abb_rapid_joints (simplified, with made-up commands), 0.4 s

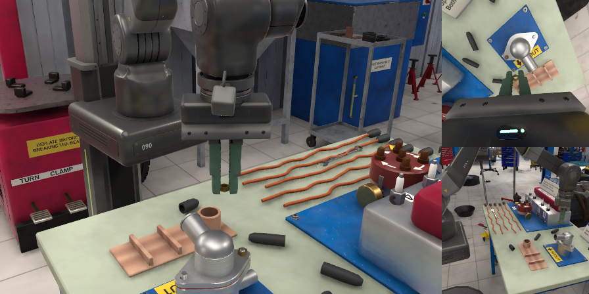R joints 15 47 70 0 63 23, 603 -215 181, 0 0 -100, -62 -79 0, 12. Torso joints 502. Camera 1006 -579 465, -69 61 -39, 66 75 1
MoveAbsJ [15.3,47.0,69.7,0.2,63.3,22.9], v10, fine, tool0;
g_MoveTo 11.6;
Set_torso [501.9];

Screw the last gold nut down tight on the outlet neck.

MoveAbsJ [22.1,55.3,59.3,0.2,65.6,14.7], v300, fine, tool0;
g_MoveTo 8.6;
